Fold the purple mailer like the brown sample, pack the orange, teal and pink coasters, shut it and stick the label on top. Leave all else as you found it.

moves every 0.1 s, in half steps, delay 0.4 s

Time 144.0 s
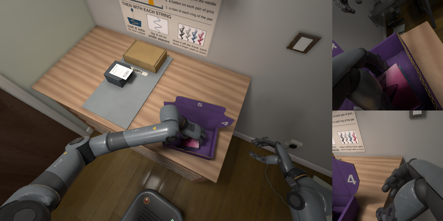C563 R583658284440570539546491588030t517524623i526570624m506570624r485570621e579626157 L524683304500600500401500516085t517507624i528406625m506405625r483406621e418645281

Le497474516
hold
hold
R500494502500502502500 L496504500498502502500
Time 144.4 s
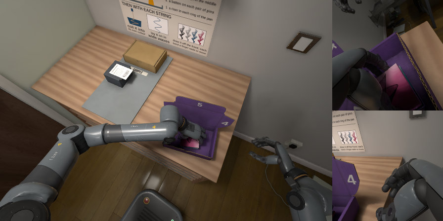C563 R583658284440570539546491588030t517524623i526570624m506570624r485570621e579626157 L524683304500600501401500517085t517507624i528406625m506405625r483406621e415635289

R502486504502506504500 L496506502t502474503i499518501m500502500r500505500
R502482506504506504500 Lt500491502i500506501m500501500r500502500
R500484506502506506500 Lt500501500i500499500m500499500r500499500
R500484508502506506500 L498506500t500501500i500499500m500499500r500499500
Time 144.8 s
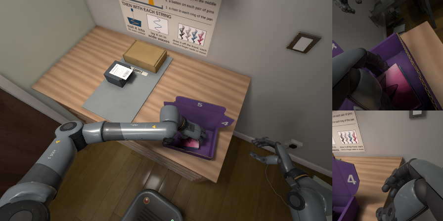C563 R583658284440570539547491588030t517524623i526570624m506570624r485570621e579626157 L524683304500600500401500517085t517507624i528406625m506405625r483406621e414632291

R500482508502508504500 L498506500i500501500
R500484506502508504500 Lt500499500i500501500
R500484504502506504500 L498496500t500502499i500498500m500497500r500497500
R500484506504506506500 L498464500t500509496i501493500m500488499r499487500
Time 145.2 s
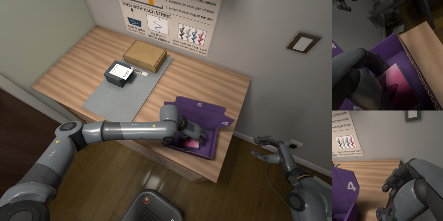C563 R584654285439567543551491586030t517524623i526570624m506570624r485570621e579626156 L524683304500600500402500517088t517509623i528404624m506404624r483405621e414631291

R502482506504506506500 L496432502498496498500t500504499i501494500m500495500r499494500
R500484506502506504500 L486428505496490494500t500505498i501494499m500494500r499493500
R500484504502506504500 L476444507491482488500t500499500i500498499r500499500
R500484504502506506500 L466458510487474485500t500497501
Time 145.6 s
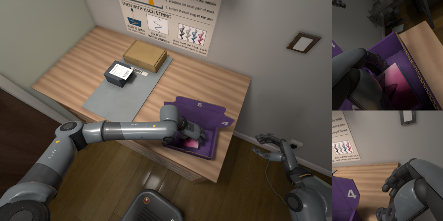C563 R584650287440565547555491583030t517524623i526570624m506570624r485570621e579625156 L524683304499600499402499517092t517510623i528402624m506402624r483403621e414632291

R500482506504508506500 L462466512485470483500t500494502i500501500m500502500r500502500
R500482506504508504500 L460472512485470483500t500502499i500501501
R500484506502506504500 L460472512485470481500t500501500m500505500r500504500
R500484506502506504500 L460472510485470481500t500496501i500502501
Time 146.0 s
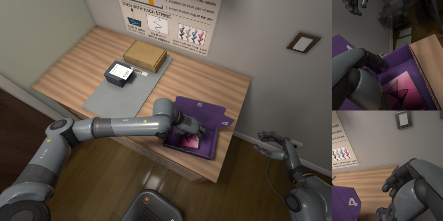C563 R584647288440561551560492580030t517524623i526570624m506570624r485570621e579626156 L520669305506600495400506507096t517516620i529395624m506394624r482394621e408628292

R500484506502506504500 L460472510485470483500t500512494i500505501m500501500r500505500
R500484504502506506500 L460472512483470483500t500490501i499514502m500508500
R502484504504508506500 L460472512485470481500t500496501i500505500m500505500r500504500
R502484506504508504500 L460472510485470481500t500488504i500502499r500503500
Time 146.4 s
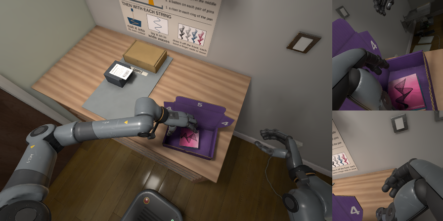C563 R585643290440558556564492577030t517524623i526570624m506570624r485570621e578626156 L512662307522597488403520484096t517514621i529396624m506397624r482397621e394629287

R500484506502506504500 L460472510485470483500t500494502i500500499m500503500r500504500
R500482506502506504500 L460472512485470483500t500492502i500501500m500502500
R500484506502506504500 L462472512485470483500t500484502i500506501m500504500r500505500
R500484506502506506500 L462474512485470483500t500499500i500502500m500502500r500502500
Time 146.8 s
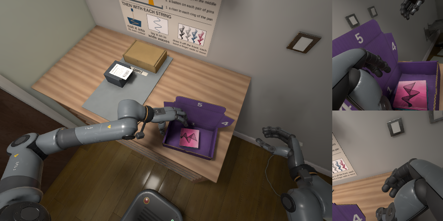C563 R585640291441554560568493573030t517524623i526570624m506570624r485570621e578628156 L504656309538591484413529460088t517509622i528405625m506404624r483402621e382629279

R500484506504506506500 L465474514485470481500t500499499i500503500m500505500r500505500
R502484504504508504500 L467472515485470481500i500502499
R502484504502508504500 L469472517485470483500t500499499i500503500m500505500r500505500
R500484506502506506500 L469472517487470483500t500497500i500504500
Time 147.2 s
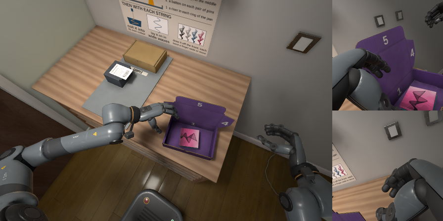C563 R585636292443552563571494570030t517524623i526570624m506570624r485570621e577629157 L496649311553583485429534439074t517497625i528408625m506406624r483407621e373631269

R500484506502506506500 L471472521487470483500t500495500i500505500m500505500r500505500
R500484506502506504500 L473472521485470481500t500495500
R500482506504506504500t500499500i500501500m500501500r500501500 L473472523485470481500t500496500i500504500m500505500r500505500
R500482506504506504500 L475472525485470483500t500496500i500503500
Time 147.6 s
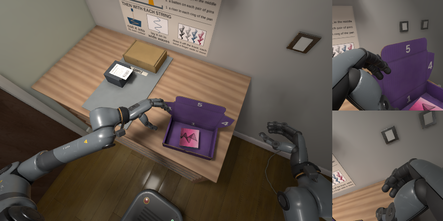C563 R585632294444548568575495566030t517524623i526570624m506570624r485570621e576631158 L489643315567573489449535421071t517499624i527411625m506411624r484411621e370638257

R500484506502508506500 L477472525485470483500t500496500i500505500m500505500r500505500
R500484506502508506500 L479470527485470483500t500496500m500503500
R500484506502506504500 L479472529485470483500t500496500i500505500m500505500r500505500
R502484506502506504500 L481472529485468481500t500495500m500503500
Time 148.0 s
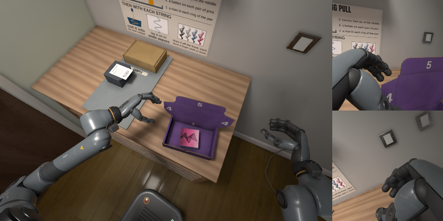C563 R586628295446545571578496562031t517523623i526570624m506570624r485571621e575633160 L484636320578562498473531409061t517494624i527416625m506416624r484416621e373647246

R502484506504506504500 L481470527487470481500i500505500m500505500r500504500
R500484506504506506500 L481470527487470483500t500496500m500503500r500503500
R500484506502506506500 L479470529485470483500t500496500i500505500m500505500r500505500
R500484506502506504500 L479472529485470483500t500495500m500503500
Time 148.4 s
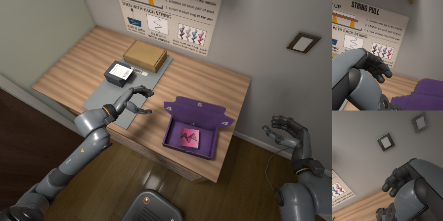C563 R586625297448542574581498558032t517523623i526571624m506571624r485571621e574636162 L479630327585552510498522403052t517489624i526421625m506421624r485421621e382655241

R500486506502506504500e498504508 L481472527487470483500t500495500i500504500m500504500r500504500
R500486504502506504500e498504508 L483474523487474485500t500495500
R500488504502506504500e496504508 L487480519489478488500t500495500
Re498502504 L492488510494488492500t500491498i500505499m500502499
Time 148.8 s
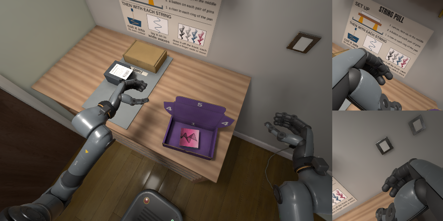C563 R586621298450538578584500554032t517523623i526571624m506571624r485571621e573637164 L474623333587542525523510403042t517484624i526426625m506426624r485426621e393662240

Lt500498500i500501500m500500501
Li500499500m500500501
Lm500499501
L500500500
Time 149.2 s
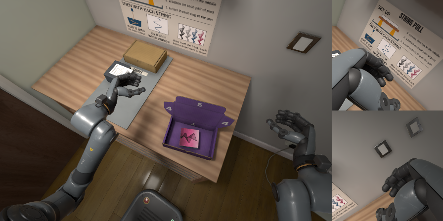C563 R586618299452535580586502550032t517523623i526571624m506571624r485571621e572638166 L471618338586535537540499408033t517479624i526429625m506429624r485429621e404664242

R500506500e498508500 L500506500e500506500
R500518500e498520500 L500518500e500518500
R500532500e500534500 L500532500e500534500
R500544500e500542498 L500544500e500542498
R500552500e498546498 L500552500e500544492
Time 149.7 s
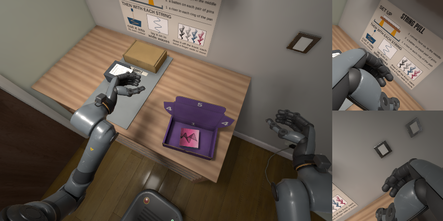C563 R586618299452535581586501550032t517523623i526571624m506571624r485571621e572638166 L471618338586535537540498408032t517477624i526429625m506429625r485429621e405665242

R500550500e496546498 L500550500e500544492
R500544500e498544500 L500544500e500542496
R500542498e500540500 L500542500e500542500
R500542500e500540500 L500542500e500542500
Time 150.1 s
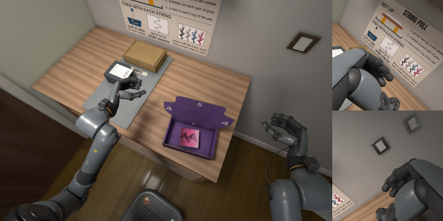C563 R586626299452535580586501550032t517523623i526571624m506571624r485571621e572645166 L471626338586535537540498408032t517477624i526429625m506429625r485429621e405671242

R500542500e500540500 L500540500e500542500
R500540500e500540500 L500540500e500540500
R500540500e500540500 L500540500e500540500
R500538500e500540500 L500538500e500540502
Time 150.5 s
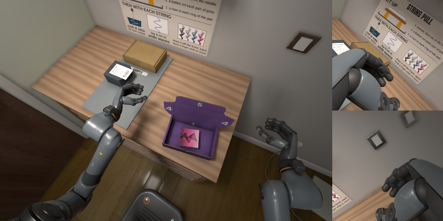C563 R586636299452535580586501550032t517523623i526571624m506571624r485571621e571654166 L471636338586535537540498408032t517477624i526429625m506429625r485429621e405680241

R500538500e500540500 L500538500e500540502
R500538500e500540500 L500538500e500542500
R500538500e500540500 L500538498e500540500
R500534500e502538500 L500534498e500540504
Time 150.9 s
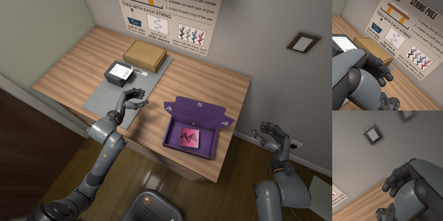C563 R586645299452535580586501550032t517523623i526571624m506571624r485571621e571663166 L471645338586535537540498408032t517477624i526429625m506429625r485429621e405689241

R500524498e504534502 L500526500e501536512
R500512500e504518502 Le500522510
R500502500
hold
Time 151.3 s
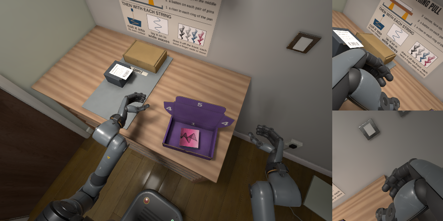C563 R586654299452535580586502550032t517523623i526571624m506571624r485571621e571672166 L471653338586535537540498408032t517477624i526429625m506429625r485429621e405697241

hold
hold
L500502500 E499500
E485496
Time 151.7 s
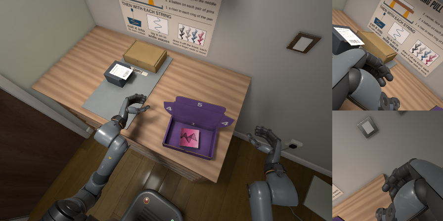C563 R586656299452535580586502550032t517523623i526571624m506571624r485571621e572676166 L471655338586535537540498408032t517477624i526429625m506429625r485429621e405702243

E458488
E426478
E404471
E402470
E421476
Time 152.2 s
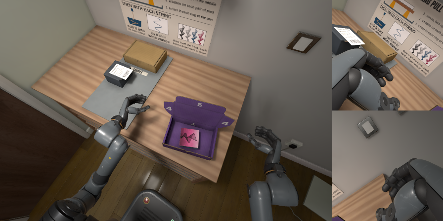C563 R586656299452535580586502550032t517523623i526571624m506571624r485571621e572676166 L471656338586535537540498408032t517477624i526429625m506429625r485429621e405702242

hold
hold
hold
hold
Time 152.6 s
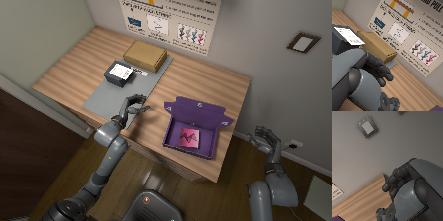C563 R586656299452535580586502550032t517523623i526571624m506571624r485571621e572676166 L471656338586535537540498408032t517477624i526429625m506429625r485429621e405702242

hold
hold
hold
R464508525 L545506500501498502500
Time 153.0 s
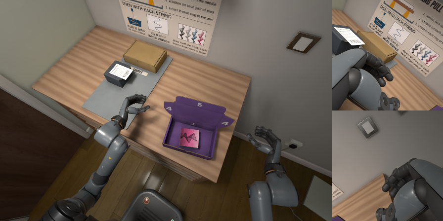C563 R586656299452535580586502550032t517523623i526571624m506571624r485571621e572676166 L471656338586535537540498408032t517477624i526429625m506429625r485429621e405702242

R430516550498500501500t500501500r500499500 L585510500499498503500i500501500m500501499r500501500
R425516553m500499500 L593508498
R438510540i500499500 L574506493t500499500i500499500r500501500e543500515
R447504524t500505499i500498500r500499500 L555502486i500501500m500501500e528500511
R453500516t500501500m500499500r500498500 L543498482t500497500i500503500m500502500r500502500e513498513
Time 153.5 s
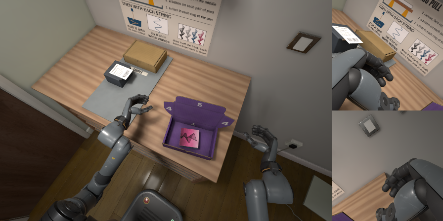C563 R581657302452535580586501551032t517523623i526571624m506571624r485571621e571677168 L477656338586535538541499409032t517477624i526429625m506429625r485429621e407702243

R461500513t500505500i500498500 L537498484500498500500t500492499i500504500m500501500e510496512
R469500510500502500500t501513497i499493498m500496499r500495500 L533502488500496500500t500498500i500501500m500501500r500502500e513498506
R481500503500506500500t500503500i500496500m500496500 L520500490500494500500t500496500i500505500m500504500r500505500e508498505
R491500496500508500500t500501501i500497501r500495500 L506498491500492500500t500497500e500498504
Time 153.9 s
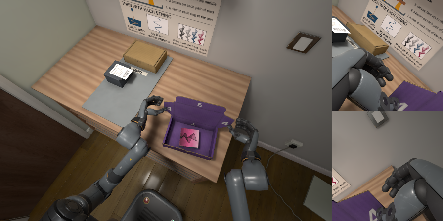C563 R568659310452536580586502550028t517525623i526570624m506570624r485570621e565683178 L492658336585536538541498409031t517477624i526429625m506430624r485430621e417703247

R494500494500510500500t499498502i500499501m500497501r500495500 L498498494500492500500m500504500r500505500e501500502
R497500495500510500500t500501501i500496501m500496501r500495500 L498500494500490500500t500496500i500505500m500504500r500500499e506502498
R498500497500510500500t500504500i499494500m500496500r500499500 L500500493500490500500t500496500i500505500m500504500r500499500e503500501
R495500496500510500500t500505500m500495500r500500499 L500500493500492500500t500501500i500505500m500504500e499498506
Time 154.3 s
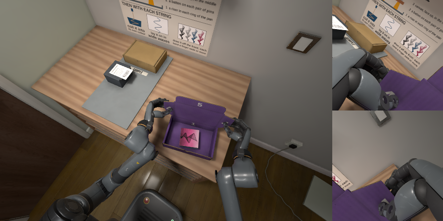C563 R563659312455536582588502548017t517533622i525565624m506567624r486565621e562685181 L497657334584536541545499411022t517472624i525434625m506433624r486433621e419702249

Rt500505500i499493500m500494500 L500500496500494500500i500505500m500504500e499498506
Rt500504500i499494500m500499500 L499500498t500503500i500505500m500504500
Rt501511496i499492497m500497498r500498500 Li500501500m500505500
R500500500t503525489i499485493m500494496r500497499 Lm500505500
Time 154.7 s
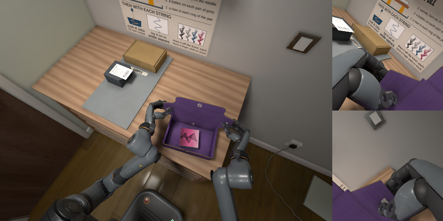C563 R563659311461536585591502541013t517533624i525561625m506563625r486563621e559688182 L497657333581536547551499414013t517468624i525440625m506438624r486432621e420702249

Rt505535481i498480489m500490495r500496499 Li500499499m500505500
Rt506532483i499484492r500495499 Lt501491498i499507498m500502499r500502499
Ri499485493m500490496 Lt502480494i499513496m500504497r500504499
Rt506529485i499484493r500495499 Lt502483495i499511497m500503497r500503499
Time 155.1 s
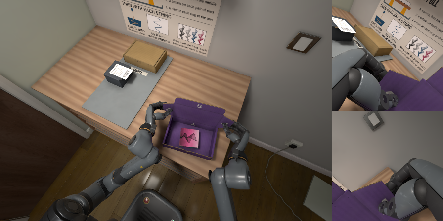C563 R562659310462536585592502540007t516535624i524556625m506560624r486563621e558688182 L497657333580536548552499415012t517471624i524442625m506442625r486433621e419702249

Rr500494498 Lt502484495i499508497m500505497
Lt502482493i499508496m500505497r500502500
Lt503479492i499509496m500506497
Lr500502500
